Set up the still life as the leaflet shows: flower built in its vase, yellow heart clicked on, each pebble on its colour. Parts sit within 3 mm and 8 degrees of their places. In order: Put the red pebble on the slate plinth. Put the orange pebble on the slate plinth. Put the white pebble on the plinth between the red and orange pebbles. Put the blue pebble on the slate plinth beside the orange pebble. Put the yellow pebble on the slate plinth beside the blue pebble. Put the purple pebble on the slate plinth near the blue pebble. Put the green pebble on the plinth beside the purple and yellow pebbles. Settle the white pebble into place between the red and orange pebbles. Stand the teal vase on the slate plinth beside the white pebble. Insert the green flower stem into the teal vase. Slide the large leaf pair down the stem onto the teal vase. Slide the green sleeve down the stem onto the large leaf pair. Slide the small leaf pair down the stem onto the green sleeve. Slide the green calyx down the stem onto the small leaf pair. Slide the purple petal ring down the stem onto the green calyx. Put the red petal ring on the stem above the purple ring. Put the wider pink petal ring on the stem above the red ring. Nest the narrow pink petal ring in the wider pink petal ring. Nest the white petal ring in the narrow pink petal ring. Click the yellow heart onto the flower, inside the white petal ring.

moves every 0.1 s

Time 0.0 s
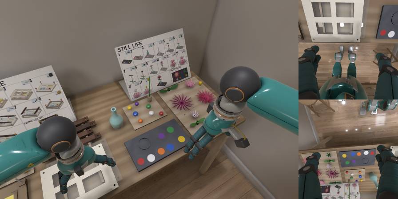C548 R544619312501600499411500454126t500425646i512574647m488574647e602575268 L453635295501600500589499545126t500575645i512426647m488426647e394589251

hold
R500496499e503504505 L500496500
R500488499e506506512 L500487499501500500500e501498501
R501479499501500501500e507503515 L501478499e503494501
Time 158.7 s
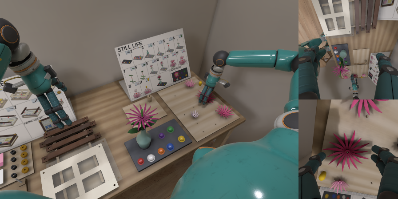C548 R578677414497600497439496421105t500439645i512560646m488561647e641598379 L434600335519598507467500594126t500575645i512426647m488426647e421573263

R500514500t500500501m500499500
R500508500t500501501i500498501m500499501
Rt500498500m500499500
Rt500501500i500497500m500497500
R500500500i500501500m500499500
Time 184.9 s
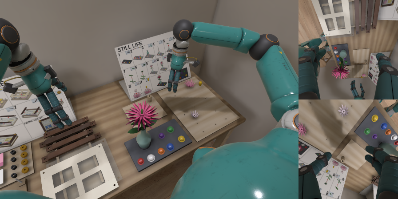C548 R529635396498600493469493405078t500452646i512547647m488547647e603588390 L434600335519598507467500594126t500575645i512426647m488426647e421573263

R526527540501493500500
R526527540501493500500
R527527539500493500500
R527527539500493500500
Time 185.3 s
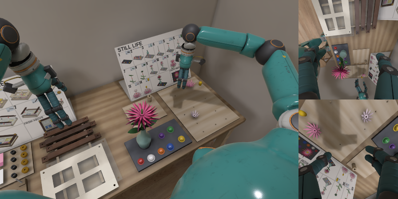C548 R541647413499600493480493402078t500452646i512547647m488547647e611594390 L434600335519598507467500594126t500575645i512426647m488426647e421573263

R527527540501493500500
R526527540501493499500
R526528539500493499500
R524530536500493500500
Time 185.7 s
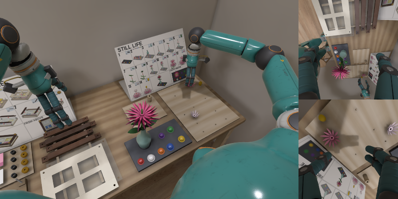C548 R552659430500600493490493401078t500452646i512547647m488547647e613600390 L434600335519598507467500594126t500575645i512426647m488426647e421573263

R522530532501494500500
R515526523501495500500
R509520513501497500500
R503511505
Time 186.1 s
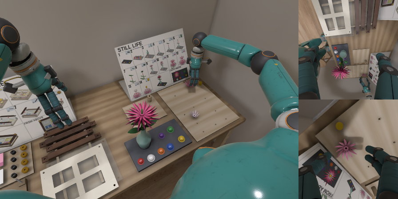C548 R560670440500600493497493400078t500452646i512547647m488547647e611606390 L434600335519598507467500594126t500575645i512426647m488426647e421573263

hold
hold
hold
R500507500t500504500i500497500m500497500
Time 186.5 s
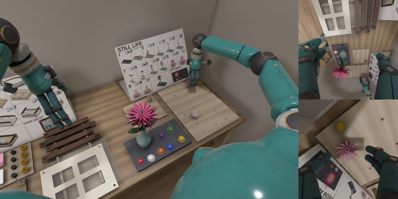C548 R560671440500600493497493400078t500452646i512547647m488547647e611606390 L434600335519598507467500594126t500575645i512426647m488426647e421573263

R500514500i500496500m500496500
R500517500t500504500m500496500
R500514500t500503500i500496500m500496500
R500509500t500501500i500499500m500499500
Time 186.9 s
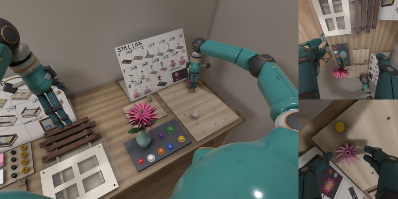C548 R560677440500600493497493400070t500456646i512543647m488543647e610609390 L434600335519598507467500594126t500575645i512426647m488426647e421573263

Rt500503500i500498500m500498500
Rt500501500
Rt500503500i500497500m500497500
Ri500499500m500499500
Rt500503500i500497500m500497500
Rt500505500i500495500m500495500
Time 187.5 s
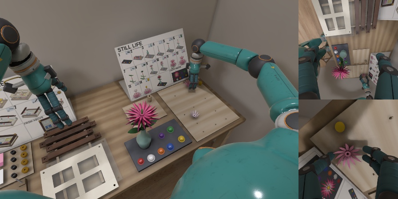C548 R560678440500600493497493400063t500460646i512540647m488540647e610610390 L434600335519598507467500594126t500575645i512426647m488426647e421573263

R500500500499500500500t500505500
Rt500505500i500495500m500495500
Rt500504500i500495500m500495500
Ri500498499m500498499
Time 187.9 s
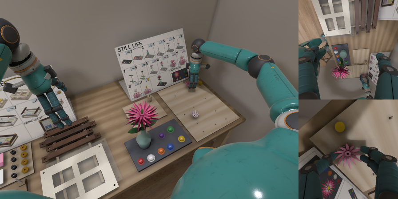C548 R560678440500600493497493400052t500465646i512535647m488534647e610610390 L434600335519598507467500594126t500575645i512426647m488426647e421573263

Ri500497500m500497500
Rt500502499i500498499
Rm500499500
Rt500503500i500498500m500499500
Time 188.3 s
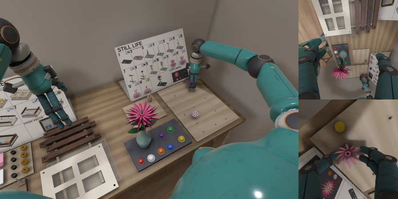C548 R560678440500600493497493400051t500466645i512534646m488533647e610610390 L434600335519598507467500594126t500575645i512426647m488426647e421573263

hold
hold
R500496500i500497500m500499500
R500492500
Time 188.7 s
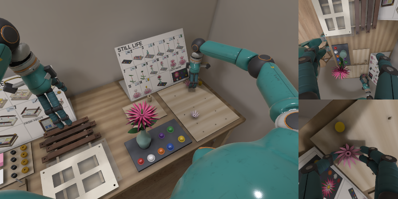C548 R560677440500600493497493400050t500467646i512534647m488533647e610610390 L434600335519598507467500594126t500575645i512426647m488426647e421573263

R500490500
R500492499
R500495500t500501499i500498499
hold
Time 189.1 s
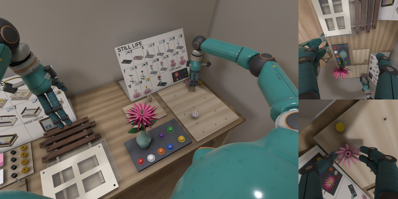C548 R560674440500600493497493400050t500466646i512534647m488533647e610608390 L434600335519598507467500594126t500575645i512426647m488426647e421573263

hold
Rt500502500i500498500
R500499500t500503500
R500492500
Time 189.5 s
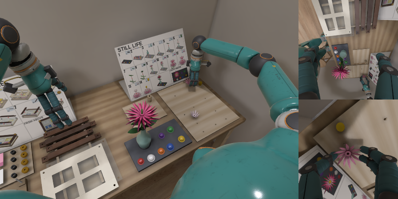C548 R560673440500600493497493400050t500467645i512534647m488533647e610608390 L434600335519598507467500594126t500575645i512426647m488426647e421573263

R499483499500501501500
R499471498500503501500t500502500i500497500e504483500
R499462498500504500500
R497454496501505500500
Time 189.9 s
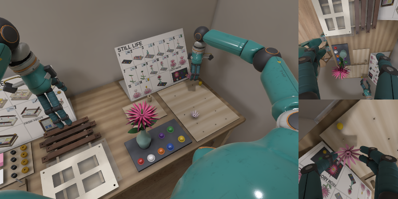C548 R559660440499600493493493401050t500467646i512534647m488533647e611602390 L434600335519598507467500594126t500575645i512426647m488426647e421573263

R495451493500505500500
R493448490500505501500
R490450486500505501500
R485454480500505500500e497478498
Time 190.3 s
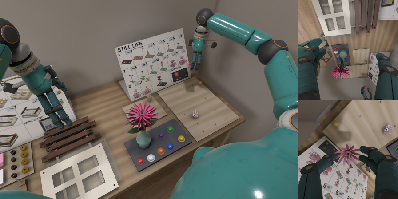C548 R556638435497600494485494401050t500467646i512534647m488533647e612593389 L434600335519598507467500594126t500575645i512426647m488426647e421573263

R480460474500505500500
R476469467500505500500
R473478463499505501500
R470484460499505501500
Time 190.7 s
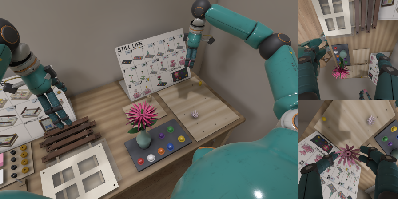C548 R545626420496600494478494403050t500467646i512534647m488533647e610587389 L434600335519598507467500594126t500575645i512426647m488426647e421573263

R469487459500505501500e489492500
R469487458500505501500e486491500
R470488458499505500500e482492500
R469489458499505500500e480491499
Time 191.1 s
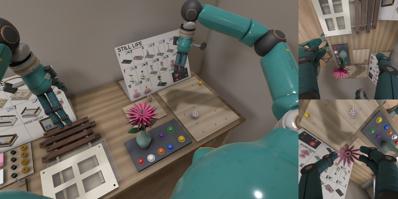C548 R531620402496600495471494405050t500467646i512534647m488533647e604584389 L434600335519598507467500594126t500575645i512426647m488426647e421573263

R469488459500505501500e477493499
R469487458500505501500e476493498
R470489458500505501500e473492497
R469488459500506501500e471489495
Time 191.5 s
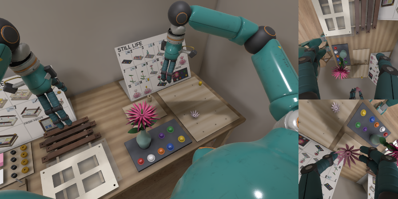C548 R518615384495600496463495407050t500467646i512534647m488533647e594580388 L434600335519598507467500594126t500575645i512426647m488426647e421573263

R469488459499506501500e469488493
R470488458499505500500
R470489458500505500500
R469491458500505501500
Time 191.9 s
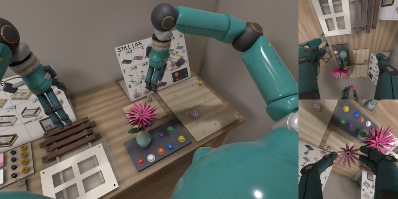C548 R504610367494600497456495410050t500467646i512534647m488533647e579575384 L434600335519598507467500594126t500575645i512426647m488426647e421573263

R469492459500505501500
R472495462500504501500e470489484
R476500467500504501500
R484506477
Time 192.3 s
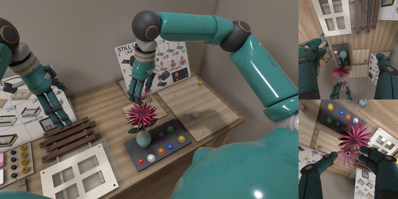C548 R493609351493600498450495413050t500467646i512534647m488533647e565571378 L434600335519598507467500594126t500575645i512426647m488426647e421573263

R491509487499502501500
R496506496
R499502499
hold
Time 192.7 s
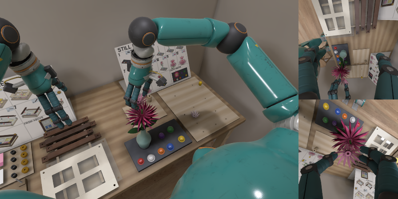C548 R491611349492600497449494414050t500467646i512534647m488533647e563572377 L434600335519598507467500594126t500575645i512426647m488426647e421573263

hold
hold
R504500495500500499500
R508501490
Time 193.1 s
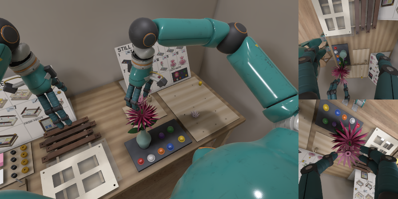C548 R492611348493600497449494414050t500467646i512534647m488533647e563572377 L434600335519598507467500594126t500575645i512426647m488426647e421573263

R508503488
R506505491500500499500
R503503495
hold
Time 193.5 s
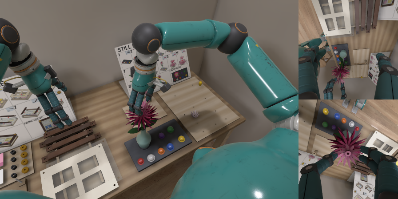C548 R494613344494600497449495414050t500467646i512534647m488533647e563572377 L434600335519598507467500594126t500575645i512426647m488426647e421573263

R500500500
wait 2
R500501500
R500503500
R500504500
R500504501
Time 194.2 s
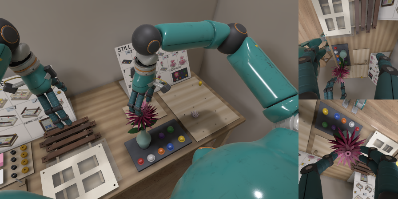C548 R494614344494600497449494414050t500467646i512534647m488533647e563572378 L434600335519598507467500594126t500575645i512426647m488426647e421573263

hold
R500501500
hold
hold
R500505500
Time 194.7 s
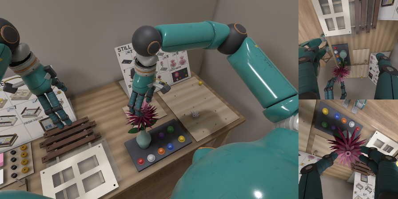C548 R494614345494600497449494414050t500467646i512534647m488533647e563573378 L434600335519598507467500594126t500575645i512426647m488426647e421573263

R500510500
R500510500
R500507500
R500504500
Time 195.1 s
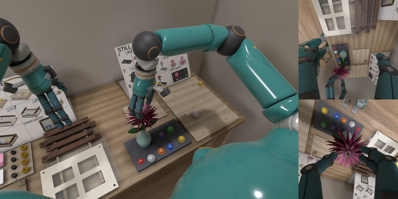C548 R494618345494600497449495414050t500467646i512534647m488533647e563575378 L434600335519598507467500594126t500575645i512426647m488426647e421573263

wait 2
Ri500498500
R500499500t500501500i500499500
Rt500499500i500501500m500501500
Rt500498500i500502500m500503500
